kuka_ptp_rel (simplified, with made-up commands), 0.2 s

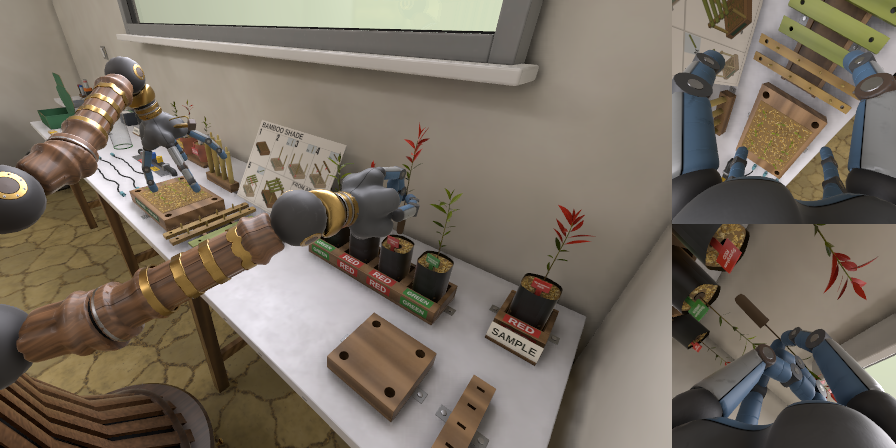R joints 9 -10 17 119 -142 39 146, 685 -437 267, 98 -6 -21, 21 -1 98, 0, tips 0 35 115, 8 -1 177, 0 -7 139, -10 -1 178. L joints -89 40 109 135 -27 -100 32, 519 204 188, 33 -3 -95, -31 -95 -8, 195, tips 0 110 179, 110 0 179, 0 -110 179, -110 0 179. Torso joints 515. Base. Camera 150 -721 561, 64 56 -53, 67 -74 2

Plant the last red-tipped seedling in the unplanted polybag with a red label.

R: PTP_REL {A1 -0.92, A2 2.74, A3 -0.52, A4 -3.56, A5 1.63, A6 0.08, A7 -2.61}
L: PTP_REL {A1 -0.07, A2 0.02, A3 0.07, A4 0.08, A5 0.02, A6 -0.01, A7 -0.02}
